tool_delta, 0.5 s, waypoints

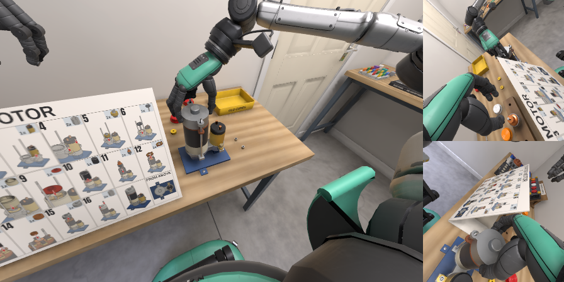R -30 228 300, -1 100 -1, -92 -1 -39, 67, tips 15 7 124, 24 88 125, 6 88 125, -9 40 64, -21 39 58. L -320 96 255, -1 100 0, -92 0 -40, 36, tips 15 -21 124, 24 -73 125, 6 -72 125, -10 -40 66, -22 -39 59. Base. Camera 423, 4 74 67, 100 -5 0

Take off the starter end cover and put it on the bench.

R500500489500500499485t501518499i499490500m500490499r499500494l501500497 L500500500500500499501t500501500i500500500m500500500r500500500l500500501 B499499500
